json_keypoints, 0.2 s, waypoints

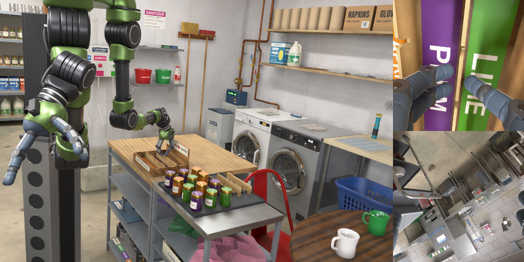R 287 -675 1304, 43 -70 -57, 88 19 43, 126, tips 0 -75 146, 12 74 147, -12 74 147. L 196 610 910, -8 -7 -99, 76 65 -11, 12, tips 0 15 145, 12 -14 147, -12 -14 147. Base. Camera 651 -1230 1549, -14 96 -25, 98 17 8
{"right": {"points": [235.7, -591.2, 1372.8, 222.5, -689.3, 1273.1, 351.6, -661.4, 1335.6], "thumb": [0.0, -74.9, 145.6], "index": [11.5, 73.6, 146.7], "middle": [-11.5, 73.6, 146.7]}, "left": {"points": [205.6, 617.6, 1029.7, 207.5, 619.9, 908.7, 183.5, 599.3, 912.1], "thumb": [0.0, 15.0, 145.2], "index": [11.5, -13.9, 146.7], "middle": [-11.5, -13.9, 146.7]}, "base": [0.0, 0.0, 0.000]}

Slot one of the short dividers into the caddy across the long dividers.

{"right": {"points": [235.6, -591.5, 1372.8, 222.4, -689.5, 1273.0, 351.5, -661.6, 1335.5]}, "left": {"points": [203.9, 609.6, 1067.8, 209.0, 619.6, 947.3, 185.6, 598.4, 948.7], "thumb": [0.0, 14.4, 145.3], "index": [11.5, -14.0, 146.6], "middle": [-11.5, -14.0, 146.6]}, "base": [0.0, -0.1, 0.000]}
